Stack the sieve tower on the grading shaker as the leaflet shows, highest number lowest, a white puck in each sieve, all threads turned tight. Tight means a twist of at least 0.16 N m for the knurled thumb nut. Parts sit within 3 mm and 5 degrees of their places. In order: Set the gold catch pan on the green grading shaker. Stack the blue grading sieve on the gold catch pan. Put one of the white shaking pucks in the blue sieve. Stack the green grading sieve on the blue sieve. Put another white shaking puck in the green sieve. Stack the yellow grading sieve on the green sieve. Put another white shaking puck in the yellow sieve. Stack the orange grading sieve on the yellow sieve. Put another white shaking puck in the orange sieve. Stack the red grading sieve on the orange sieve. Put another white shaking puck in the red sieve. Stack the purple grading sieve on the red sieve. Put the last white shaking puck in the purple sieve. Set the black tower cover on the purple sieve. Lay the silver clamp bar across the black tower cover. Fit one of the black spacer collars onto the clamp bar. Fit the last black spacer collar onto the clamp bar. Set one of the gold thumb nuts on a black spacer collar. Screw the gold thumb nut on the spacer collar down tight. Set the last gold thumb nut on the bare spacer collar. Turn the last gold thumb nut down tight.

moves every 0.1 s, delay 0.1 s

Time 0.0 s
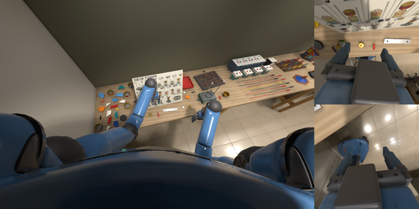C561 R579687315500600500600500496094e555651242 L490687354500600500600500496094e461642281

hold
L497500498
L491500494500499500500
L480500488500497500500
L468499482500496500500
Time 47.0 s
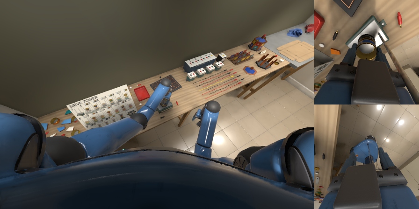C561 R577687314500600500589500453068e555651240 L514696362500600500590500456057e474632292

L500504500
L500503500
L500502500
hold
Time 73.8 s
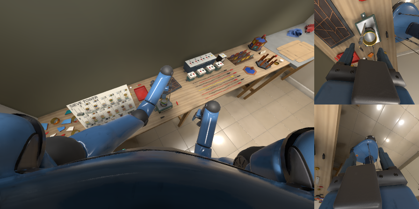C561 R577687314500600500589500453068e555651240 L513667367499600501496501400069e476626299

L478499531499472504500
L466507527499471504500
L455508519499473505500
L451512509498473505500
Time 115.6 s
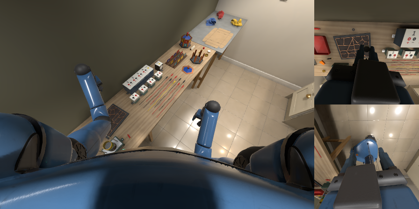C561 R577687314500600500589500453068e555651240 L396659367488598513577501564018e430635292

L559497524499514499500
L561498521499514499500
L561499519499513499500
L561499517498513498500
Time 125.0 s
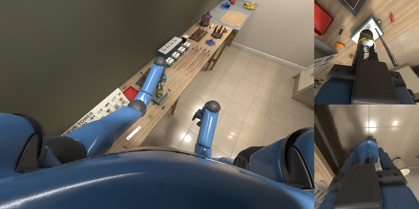C561 R577687314500600500589500453068e555651240 L504667379500600500600500501018e473621306

L500503500
L500502500
L499501500
L499501500
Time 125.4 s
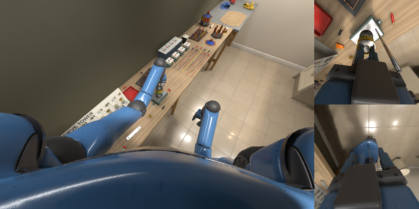C561 R577687314500600500589500453068e554651240 L504669379500600500600500501018e473621306

hold
hold
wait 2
L499501499
L499502499
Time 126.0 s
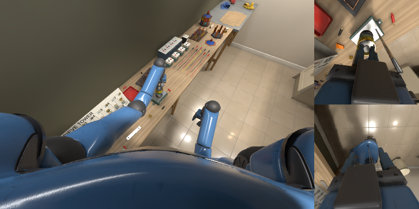C561 R577687314500600500589500453068e554651240 L503669379500600500600500501018e472621306

L499503500
L500504500
L500505500
L500505500
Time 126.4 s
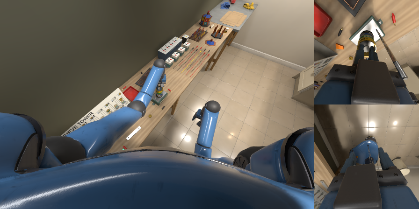C561 R577687314500600500589500453068e555651240 L503671379500600500600500501018e472621306

L500504500
L500504500
L500504499
L500504499
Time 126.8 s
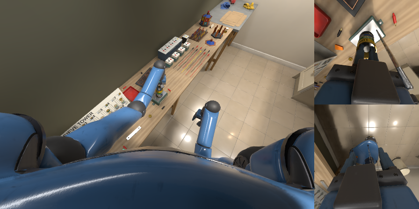C561 R577687314500600500589500453068e555651240 L503673379500600500600500501018e472622305

L500505500
hold
L500501500
hold
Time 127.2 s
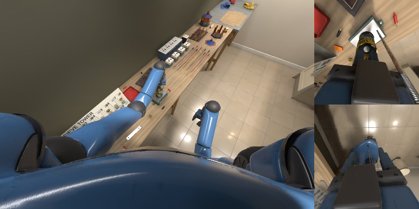C561 R577687314500600500589500453068e555651240 L503675379500600500600500501018e472622305

hold
L500500500500500500510
L500500500500500500503
hold
hold
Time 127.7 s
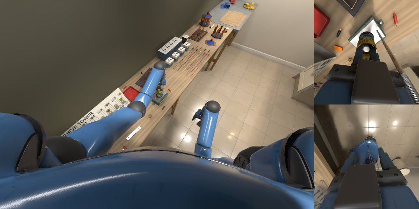C561 R577687314500600500589500453068e555651240 L503675379500600500600500501025e472622305

hold
hold
hold
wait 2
L500493500
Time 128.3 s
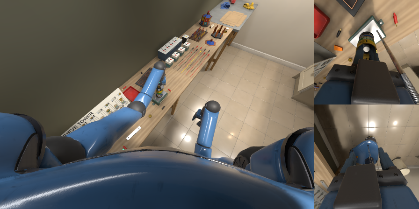C561 R577687314500600500589500453068e555651240 L503675379500600500600500501021e472622305

L500488500
L500486500
L500488499
L500492500
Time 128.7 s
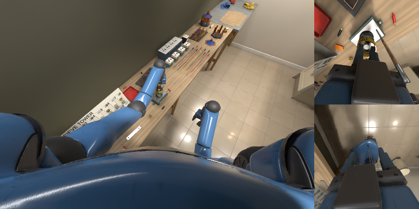C561 R577687314500600500589500453068e555651240 L503671379500600500600500501021e472621306

hold
L500499500
hold
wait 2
R500498499 L500498500
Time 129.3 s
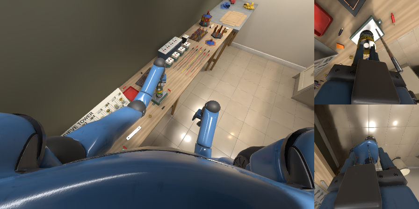C561 R577687314500600500589500453068e555651240 L503669379500600500600500501021e473621306

R500491499e500492500 L500491500e500492500
R500483500e500483500 L500483500e500484500
R500477500e500479501 L500477499e500479500
R500474500e500479501 L499474499e500479500
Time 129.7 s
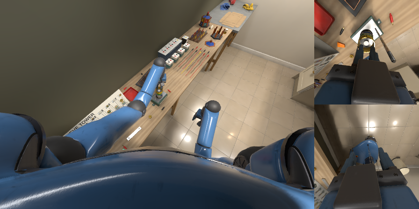C561 R577686314500600500589500453068e555651240 L503668379500600500600500501021e473621306

R500476500e500479501 L499476499e500479500
R500479500e500479500 L500479500e500479500
R500482500e500479499 L500483500e500480500
R500488500e499482498 L500488500e500482499
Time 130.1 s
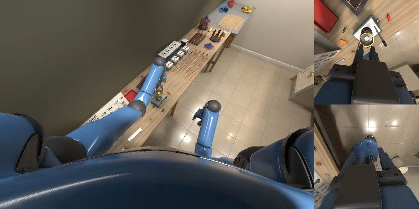C561 R577685314500600500589500453068e555651241 L503668379500600500600500501021e473621306

hold
hold
hold
hold
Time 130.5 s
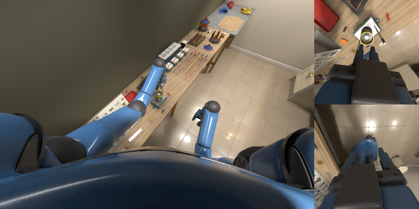C561 R577687314500600500589500453068e555651240 L503669379500600500600500501021e473621306

hold
L493499501500499500500
L484499502500498500500
L470500503500495500500
L457500505500493500540
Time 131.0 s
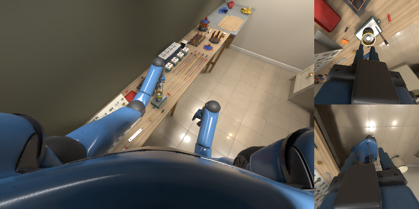C561 R577687314500600500589500453068e554651240 L498669380500600500600500504021e469623306

L446500506500491500540
L439501506500490500540
L436501505500490500540
L436500504500489501538
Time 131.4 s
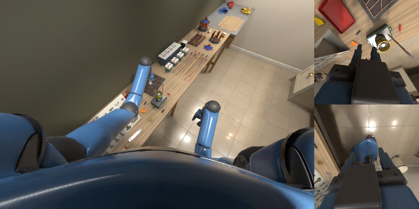C561 R577687314500600500589500453068e555651240 L474669382501600500598499518043e457627305

L437499502500489501500
L437500499500489500500
L437500495500488500500
L437499492500487501500
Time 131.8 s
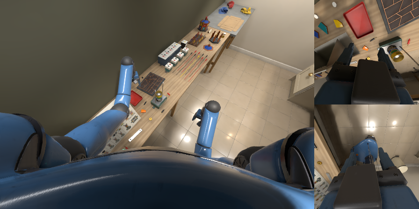C561 R577687314500600500589500453068e554651240 L446669382501600500594499534074e444628304

L437498489500486501500
L438498484500485500500
L440499479500484500500
L442500475499484500500
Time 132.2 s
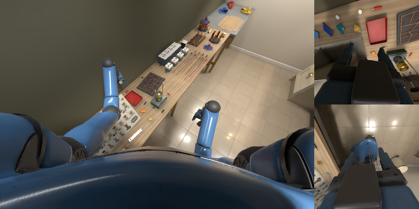C561 R577687314500600500589500453068e555651240 L422669378501600500586499552074e436630301

L445502470500483501500
L448506465500482501500
L452509460500482500500
L455510456500483500500
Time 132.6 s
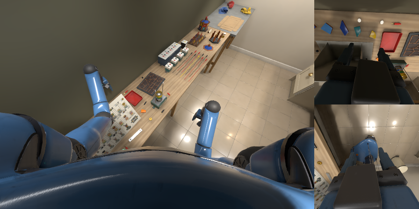C561 R577687314500600500589500453068e555651240 L394671362500600500567499575074e425635290

L458511453499483501500
L460511452499482501500
L461510452500482500500
L461507451500482500500
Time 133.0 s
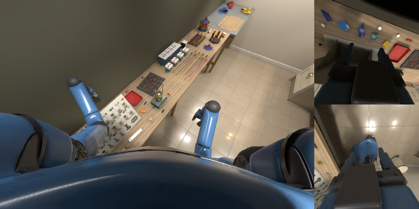C561 R577687314500600500589500453068e555651240 L378675344500600500547500588074e421639281

L461504451499481500500
L460502450499481500500
L460500450500481501500
L461500450500481501500
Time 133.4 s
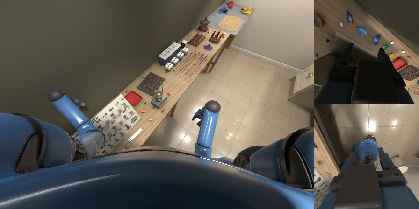C561 R577687314500600500589500453068e555651240 L358677319501600500517499599074e416642269

L462503449499482500500
L463505449499483500500
L465509448499484500500
L467512447500485501500
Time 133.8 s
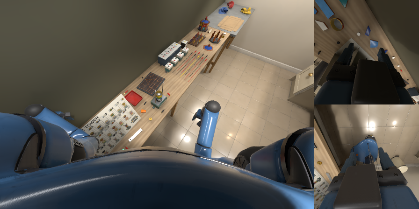C561 R577687314500600500589500453068e555651240 L342679297501600500489500599074e410641261

L468515448500486501500
L469517448499488500500
L470520448499490500500
L471523449500492501500
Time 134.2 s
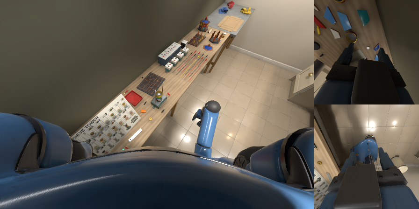C561 R577687314500600500589500453068e555651240 L328686273501600500469500595074e403639254

L471524449500494501500
L472525451499495501500
L475524456499497501500
L478521462500499500500
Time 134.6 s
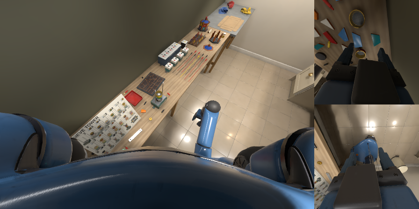C561 R577687314500600500589500453068e555651240 L316697251500600500460500592074e394634246

L484515474
L491509485500500501500
L496504493
hold
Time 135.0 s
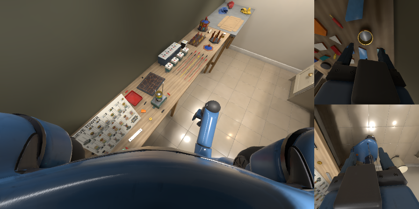C561 R577686314500600500589500453068e555651240 L310703240500600501459500591074e388629243

hold
hold
hold
hold
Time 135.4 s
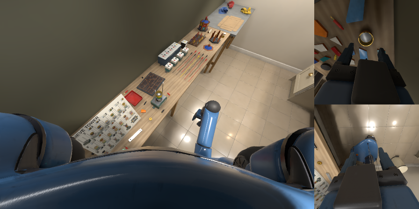C561 R577687314500600500589500453068e554651240 L310703240500600500460500592074e388629242

L500500501
hold
L500500501
hold
hold
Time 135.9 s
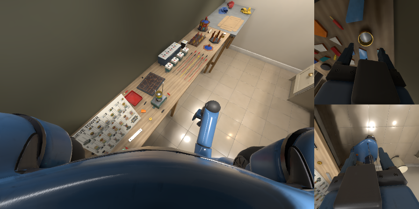C561 R577687314500600500589500453068e555651240 L310703241500600500460500592074e388629243

hold
R500502500 L500502500
R500509500e500509500 L501509500e500509500
R500517499e500518500 L500517500e500518500
R500521500e500522500 L500521500e500522500
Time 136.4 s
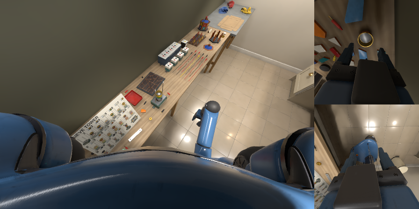C561 R577687314500600500589500453068e554651240 L310704241500600500460500592074e388629243

R500520500e500521500 L499520500e500521500
R500516500e500518501 L500516500e501519500
R500508500e500510501 L500508500e501511500
hold
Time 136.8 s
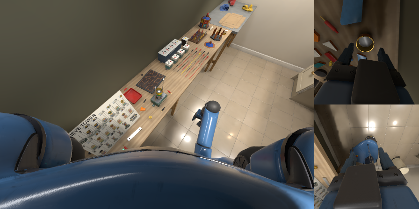C561 R577686314500600500589500453068e555651240 L310703241500600500460500592074e388629243

hold
hold
hold
hold
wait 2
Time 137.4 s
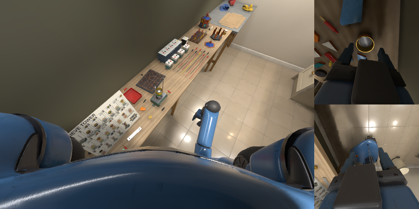C561 R577687314500600500589500453068e555651240 L310703241500600500460500592074e388629243

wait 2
L500505498
L499512495
L499517496
L499518498
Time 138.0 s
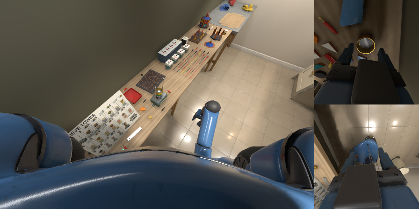C561 R577687314500600500589500453068e555651240 L309707239500600500460500592074e386628242

L499513499
L500508499500500500460
L500503500500500500460
L500500500500500500460
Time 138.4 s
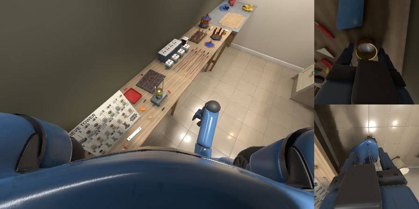C561 R577687314500600500589500453068e555651240 L309712239500600500460500592074e384626242

L500500500500500500460
L501500500500500500460
L500500500500500500490
L500500500500500500490
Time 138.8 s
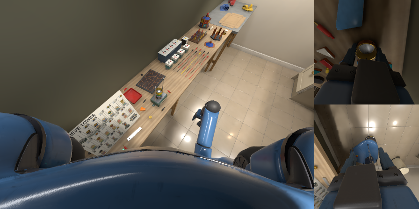C561 R577687314500600500589500453068e555651240 L309712239500600500460500592057e384626242

L500500500500500500490
hold
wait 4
R500498500 L500497500
R500491500e500491500 L500491500e501492500
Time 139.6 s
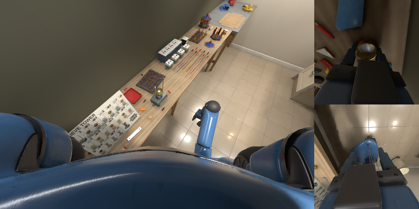C561 R577687314500600500589500453068e555651240 L309712239500600500460500592057e384626242

R500483500e500482500 L500483500e501483500
R501478500e500479500 L500477500e501479500
R501479499e500479500 L501478499e501481500
R500483500e500481499 L500483499e499480500
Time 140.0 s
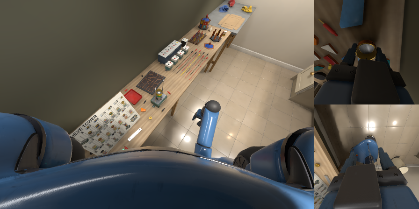C561 R577686314500600500589500453068e555649240 L310712239500600500460500592057e385625242

R500492500e500488499 L500491500e498487500
hold
hold
R500499500
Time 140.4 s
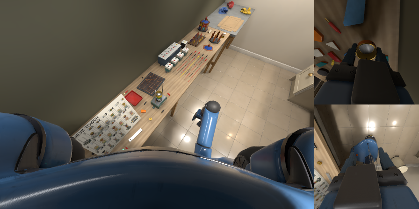C561 R577687314500600500589500453068e555651240 L310712239500600500460500592057e384626242

R500499500
hold
L503496504500499500500
L507492510
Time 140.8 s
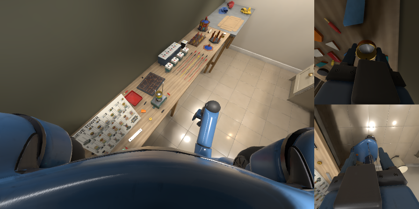C561 R577687314500600500589500453068e555651240 L310712239500600500460500591057e384626242

L514486520
L521480531
L526474540499501500500
L529470546500502500500
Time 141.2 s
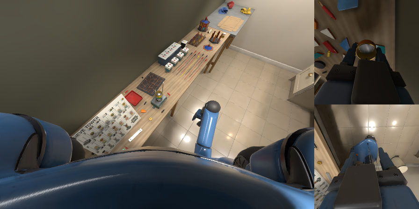C561 R577687314500600500589500453068e555651240 L318703253500600500460500591057e398636248

L529470549500504500500
L528471551500507499500
L527472552500509499500
L527473553500510499500
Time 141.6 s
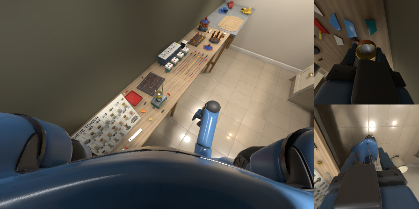C561 R577687314500600500589500453068e554651240 L329692272500600499467500594057e406640253

L528475554501512499500
L530477554501514499500
L532481554500516500500
L534485554500518500500
